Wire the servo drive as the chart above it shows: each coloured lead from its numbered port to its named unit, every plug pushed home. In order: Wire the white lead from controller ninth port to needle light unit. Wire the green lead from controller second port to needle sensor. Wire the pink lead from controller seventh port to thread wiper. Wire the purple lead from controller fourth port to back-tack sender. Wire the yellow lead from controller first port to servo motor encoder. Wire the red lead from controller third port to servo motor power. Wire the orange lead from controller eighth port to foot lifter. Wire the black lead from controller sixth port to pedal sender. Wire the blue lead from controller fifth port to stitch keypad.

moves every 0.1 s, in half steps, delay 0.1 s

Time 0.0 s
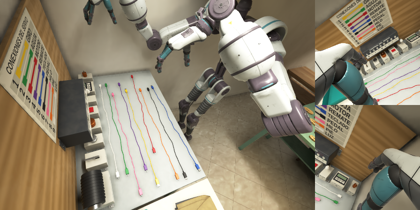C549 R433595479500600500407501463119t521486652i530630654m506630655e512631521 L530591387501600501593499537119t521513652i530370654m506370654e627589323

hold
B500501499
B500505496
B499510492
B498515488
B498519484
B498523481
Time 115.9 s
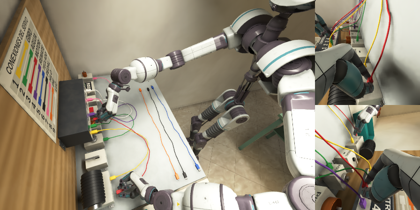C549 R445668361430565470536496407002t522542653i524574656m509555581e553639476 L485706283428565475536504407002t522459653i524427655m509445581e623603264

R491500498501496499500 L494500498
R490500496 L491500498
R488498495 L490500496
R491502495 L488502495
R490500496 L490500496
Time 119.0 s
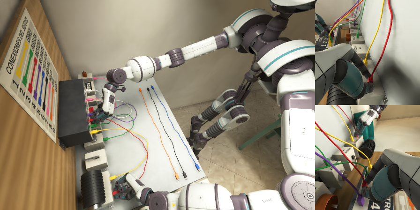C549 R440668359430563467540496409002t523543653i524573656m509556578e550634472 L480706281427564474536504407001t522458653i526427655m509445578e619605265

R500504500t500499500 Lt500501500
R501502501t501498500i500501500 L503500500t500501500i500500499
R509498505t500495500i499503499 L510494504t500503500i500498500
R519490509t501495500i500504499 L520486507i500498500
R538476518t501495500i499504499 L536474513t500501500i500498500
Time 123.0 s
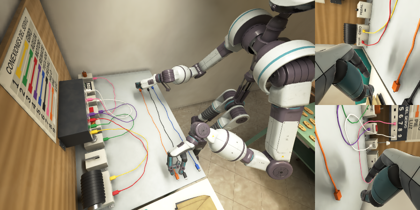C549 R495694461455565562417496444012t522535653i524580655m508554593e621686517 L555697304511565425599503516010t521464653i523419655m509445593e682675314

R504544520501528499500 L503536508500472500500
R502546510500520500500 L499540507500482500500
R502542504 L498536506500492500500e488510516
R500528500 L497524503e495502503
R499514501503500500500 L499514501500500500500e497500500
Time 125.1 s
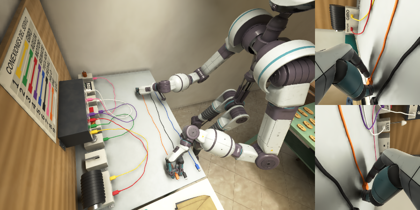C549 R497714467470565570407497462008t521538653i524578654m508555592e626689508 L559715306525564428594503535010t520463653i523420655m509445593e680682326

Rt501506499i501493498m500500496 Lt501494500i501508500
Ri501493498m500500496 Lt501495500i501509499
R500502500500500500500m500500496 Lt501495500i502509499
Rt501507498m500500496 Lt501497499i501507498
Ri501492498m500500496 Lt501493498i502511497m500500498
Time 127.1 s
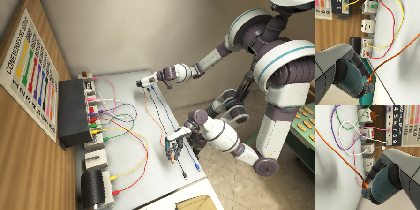C549 R494683454449565557424497436002t521542652i524574655m509556579e615684516 L546685322501565424600503504002t521458653i524427656m509444580e670679317

R463452457499468499500 L432464568501532499500
R458456457499468499500 L428470570501532499500
R455462457497468500500t501510497i501491497 L425480570500530500500
R453466456497470500500 L423484568501530501500
R452474458499470499500 L421490569501530501500e431494500
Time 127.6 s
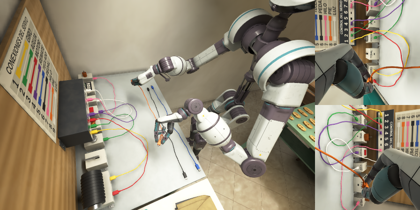C549 R484670442435565541445497417002t521542653i524574654m509556579e600676521 L527676339480564426597502476002t521458653i524428655m509444579e651680316

R449476458499470499500 L419496567503532500500e431490500
R448478459497470500500 L418502566503532500500
R446482458497468500500 L416506565503532500500
R445486459499468499500 L415512563501532501500
R441488461499468499500 L414516560501532501500
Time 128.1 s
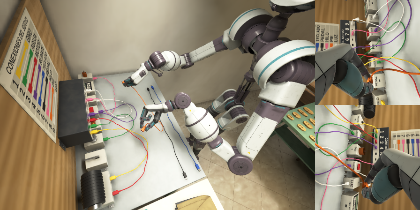C549 R471664430427565522468497405002t521543652i524574654m509556579e586666522 L505675357462565434587502451002t520458653i524428655m509444579e633678318

R440494460499468499500 L414524558503532500500
R440496460497466500500 L414528555503534500500
R438500458497464500500 L415536550503536500500
R437502463499464499500 L415542545501536501500
R437504466499464499500 L417550536503538503500
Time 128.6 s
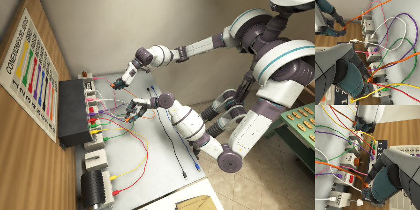C549 R456663419424565501496497400002t521543652i524574654m509556579e571653522 L482681373445565448570502429002t520459653i524428655m509444579e617674318

R436508470499462499500 L421556529503538500500
R438512474499462499500e452462455 L430564516503538500500
R441512477497466500500e458470442 L434564505503536500500
R448516478497474500500 L442562494503528500500t504486496i502513496
R449510479499484501500 L445550486503520500500t502486496i502515495
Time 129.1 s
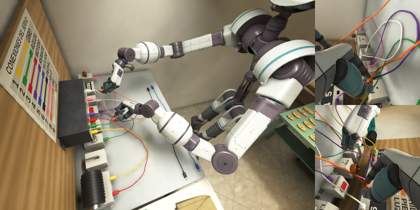C549 R441665410428566476528496404002t521543652i524574654m509556579e558641512 L462696380431565468545502410002t520459653i524428655m509444579e604664313

R455516481500492500500 L454546486
R461516484t502505499i501494499 L459538483503504500500
R470508489t502507498i501493498 L469526486
R481504494t502508498i501491498 L481516491t502488497i502513496
R491502498t501505499i500495499 L491508498t502491498i501510497
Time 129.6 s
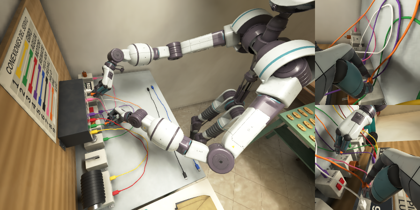C549 R429668405430565470536495407002t521542653i524574654m509555579e552636499 L451706377428565475537504407002t520459653i524428655m509444579e596658312

Rt501503499i500497499 Lt502493498i501508498
Rm500500501 Lm500500501
Rm500500502 Lm500501502
R500502500
hold
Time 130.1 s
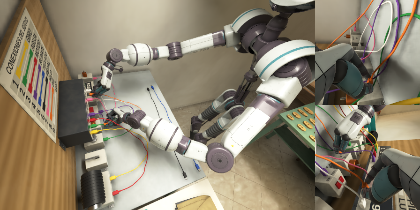C549 R428668405430565470535496407003t522542653i524574654m509555580e551635498 L450707377428565475536504407002t520460654i524428656m509445580e595657312

R500502500
R500502500
hold
hold
hold
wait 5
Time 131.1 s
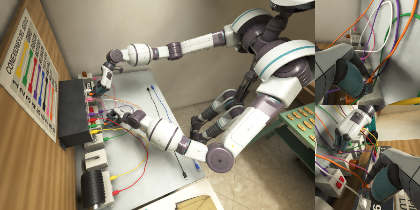C549 R428669405430565470535496407003t522542652i524574654m509555581e551635497 L450707377428565475536504407002t520460653i524429656m509445581e595657312

hold
hold
hold
hold
hold
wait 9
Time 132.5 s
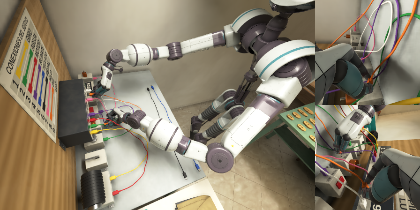C549 R428669405430565470535496407003t522542652i524574654m509555581e551635497 L450707377428565475536504407002t520460653i524429655m509445581e595657312

hold
hold
hold
hold
hold
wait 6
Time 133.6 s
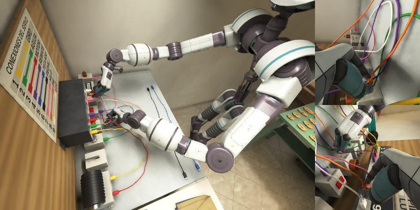C549 R428669405430565470535496407003t522542652i524574654m509555581e551635497 L450707377428565475536504407001t520459653i524429655m509445581e595657312

hold
hold
hold
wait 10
Rt500504499i501495499m500500501
hold
